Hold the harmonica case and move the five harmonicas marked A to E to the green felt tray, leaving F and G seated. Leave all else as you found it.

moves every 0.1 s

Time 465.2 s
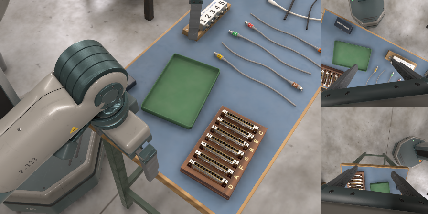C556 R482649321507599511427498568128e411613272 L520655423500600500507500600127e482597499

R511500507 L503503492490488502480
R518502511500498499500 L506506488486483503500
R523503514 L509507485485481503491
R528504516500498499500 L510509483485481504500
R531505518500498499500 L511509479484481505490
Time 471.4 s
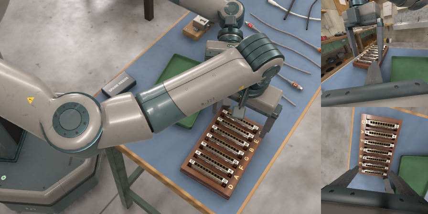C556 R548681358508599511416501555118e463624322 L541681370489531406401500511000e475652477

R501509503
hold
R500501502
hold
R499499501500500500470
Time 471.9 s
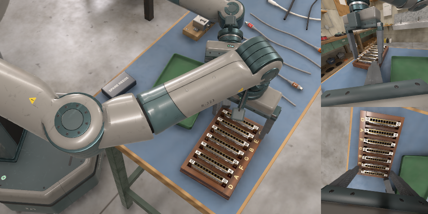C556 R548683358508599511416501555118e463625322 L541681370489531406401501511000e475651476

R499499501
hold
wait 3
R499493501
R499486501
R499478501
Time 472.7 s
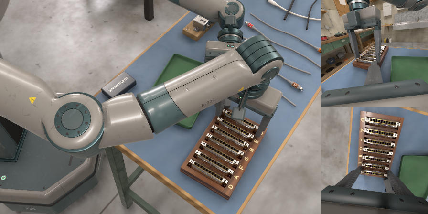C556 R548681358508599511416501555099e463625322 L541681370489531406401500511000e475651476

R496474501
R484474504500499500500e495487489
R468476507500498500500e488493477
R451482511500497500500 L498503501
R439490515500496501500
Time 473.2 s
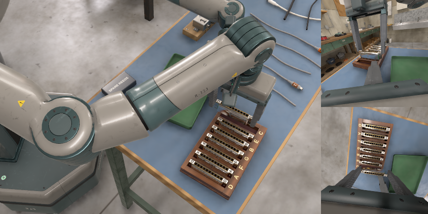C556 R541672360509599511415502553099e460621315 L541681370489531406401500512000e475652476

R436496523500496501500
R439499533501496501500
R451500547501496502500
R465500559501496502500
R480500567500496502500e521502531
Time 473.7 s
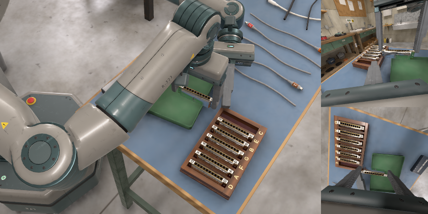C556 R519671373508599512413501549099e454625309 L541681370489531406401501511000e475652476

R490502569500496501500
R495507559500496500500
R497513545501496500500
R498512527
R499507514
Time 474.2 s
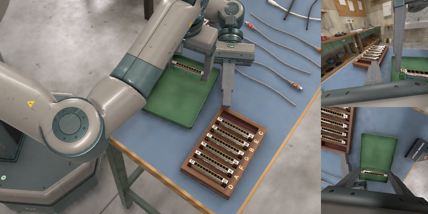C556 R516674395506599512410500544099e462627321 L541681370489531406401500512000e475652476

hold
hold
hold
R500509500
R500518500
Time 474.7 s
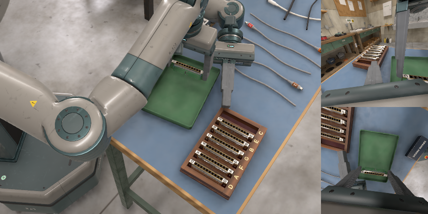C556 R516676396506599513410500544099e462628322 L541681370489531406401501511000e475652476

R500523500
R500520500
R500514500
R500509500500500500519
hold
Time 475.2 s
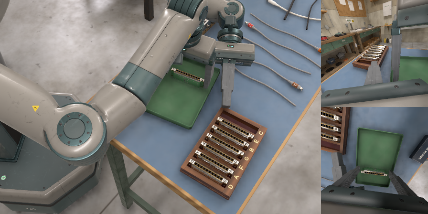C556 R517683396506599513410500544118e461632322 L541681370489531406401500511000e475652476

hold
R499500501
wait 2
R499488499
R499478495500502500500
R498473480500503499500
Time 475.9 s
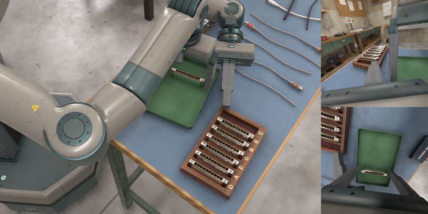C556 R517681396506599513410500544118e461631321 L541681370489531406401500511000e475652476

R496477463499503500500
R495485446499503500500
R497492437500503500500e475492460
R505496434500503500500
R516498436500503500500
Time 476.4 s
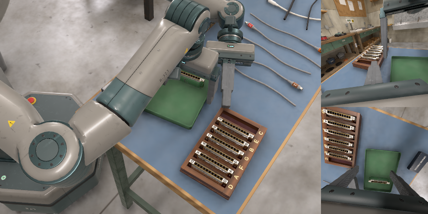C556 R516675376507599512412501548118e454627308 L541681370489531406401501511000e475652476

R532499445500503500500
R546499455500503500500
R555499466499503500500
R559500474499504499500
R552503481499504499500
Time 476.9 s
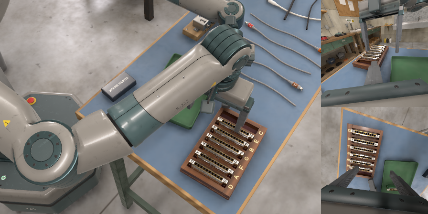C556 R534675358507599512414499552118e455625310 L541681370489531406401500511000e475652476

R542506487
R526506492499502499500
L498502502
hold
L498503502
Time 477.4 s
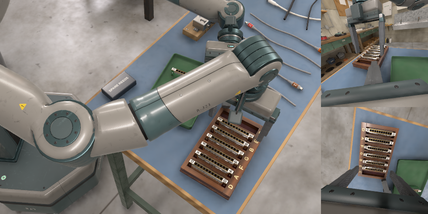C556 R545677354508599512416500554118e460623317 L541681370489531406401500511000e475652477

hold
hold
hold
R499507501
R500514501
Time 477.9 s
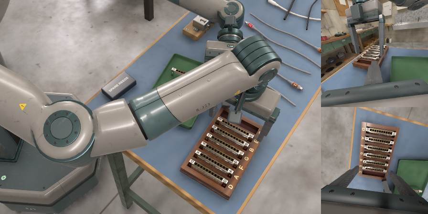C556 R545678354508599511416501554118e460624317 L541681370489531406401500511000e475652477

R500516501
R500513501
hold
hold
hold
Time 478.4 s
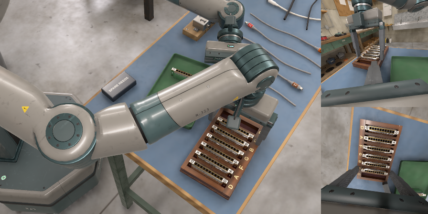C556 R545683354508599511416500554118e460626318 L541681370489531406401500511000e475652477

R499500500500500500470
L499502502
hold
R499499501 L499503502
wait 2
R499493501
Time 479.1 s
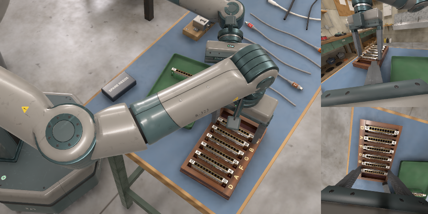C556 R545683354508599512416500554099e460626317 L541681370489531406401500511000e475652476

R499486501
R499478501
R497474502e502485501
R487473507
R476476513500498500500
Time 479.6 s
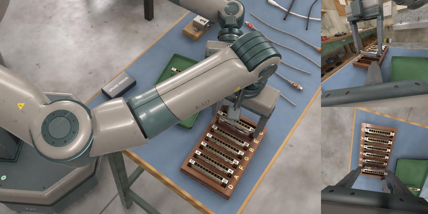C556 R544675355508599511416501554099e460622317 L541681370489531406401500511000e475652476

R462482521500497500500
R453489527500496500500
R449496534500496501500
R450499540500496501500
R456500547501496502500
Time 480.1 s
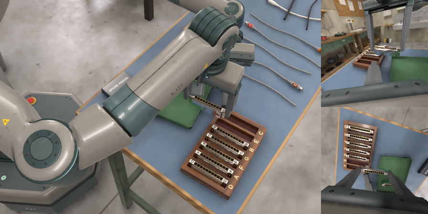C556 R526671366509599511414502550099e455624309 L541681370489531406401500511000e475652476

R463500553501496501500e506506510
R471500557501496501500e512503518
R477503557500496501500
R482508548500496501500
R487513537500496501500
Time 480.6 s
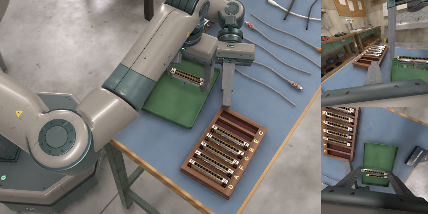C556 R515673387507599512411501545099e458626314 L541681370489531406401500512000e475652476

R492511522
R496507511
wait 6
R500499500
hold
hold
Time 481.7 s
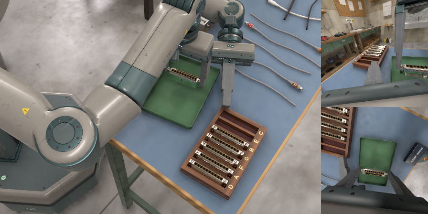C556 R514675391506599512410500544099e460628317 L541681370489531406401500511000e475652476

R499499500
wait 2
R499509500
R499518501
R499522501
R499519501
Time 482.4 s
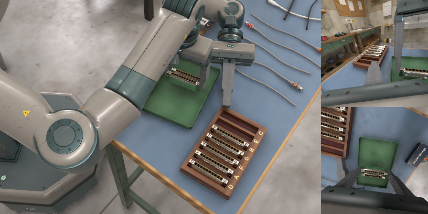C556 R514680391506599512410500544099e459630317 L541681370489531406401500511000e475652476

R500514500
R500508500500500499519
hold
R499501501
hold
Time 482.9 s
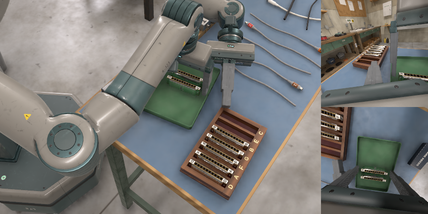C556 R514683391507599512410501544118e458632317 L541681370489531406401501511000e475652476

hold
hold
R499488499500501500500
R500478494500502500500
R501473476500503500500
R503478457500503500500
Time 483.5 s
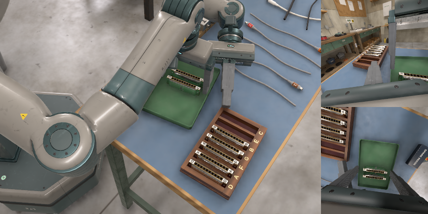C556 R514678387507599512411501546118e458630315 L541681370489531406401500511000e475652476

R511486442500504500500
R519493436500504500500
R531497437500504500500
R541498441500504500500
R548499446499504500500e507487506
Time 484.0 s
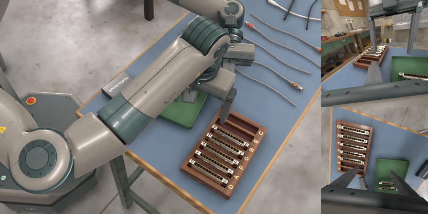C556 R525675362507599512414500550118e452627306 L541681370489531406401501511000e475652476

R550499451499504499500
R545502459499504499500
R536506468499504499500
R523505480
R512503490
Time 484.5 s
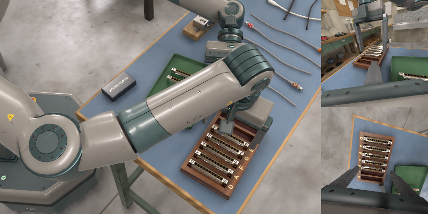C556 R541677348507599512416499554118e456623311 L541681370489531406401500511000e475652476

hold
hold
hold
hold
hold
R499507501
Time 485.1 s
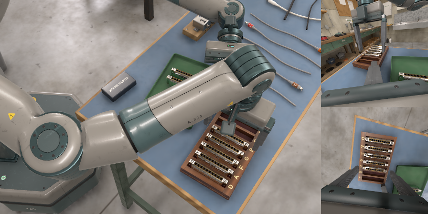C556 R541677348508599511416501555118e457623311 L541681370489531406401500511000e475652476

R499514502
R499517502
R500513501
R500507501
hold
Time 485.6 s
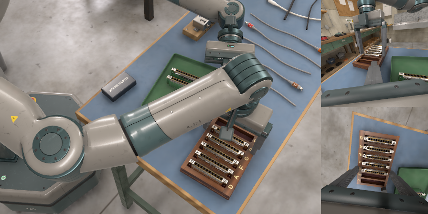C556 R542683348508599511416501555118e456626312 L541681370489531406401500511000e475652476

hold
R499499501500500500470
R499499501
hold
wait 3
R499493501
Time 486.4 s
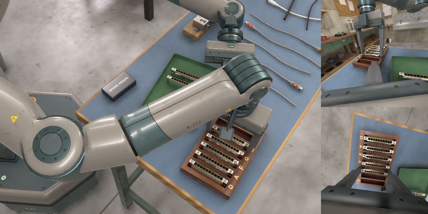C556 R541683348508599511416501555099e456626312 L541681370489531406401500511000e475652476

R499486501
R499478501
R497474503
R489473513500499500500
R479475525500497500500
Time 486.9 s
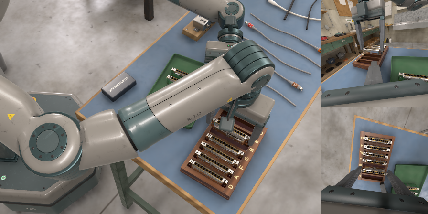C556 R540674350508599511416501554099e457623311 L541681370489531406401500511000e475652476

R468483538500496500500
R460490548500495500500e496503495
R455496553500496501500e497505497
R453499555500495501500
R453501555501495501500
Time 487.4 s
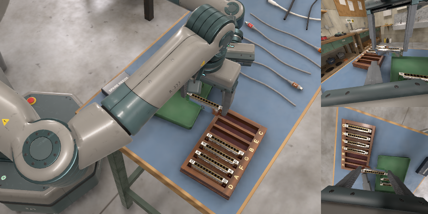C556 R524671368508599511413502549099e455624308 L541681370489531406401500512000e475652476

R455502554501495501500
R461508546501495501500
R470513536
R481513522500497501500
R490507512
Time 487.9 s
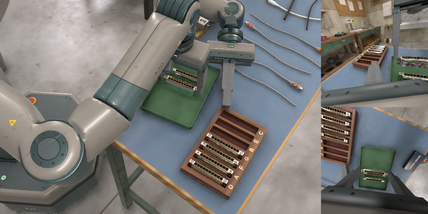C556 R511675383507599512410501544099e455628310 L541681370489531406401500512000e475652476

hold
hold
hold
hold
R500509501
R500518501
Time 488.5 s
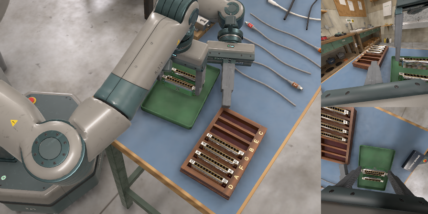C556 R511676384507599512410501544099e455629311 L541681370489531406401500511000e475652476

R500523501
R500520501
R500513501
R499509501500500500519
hold
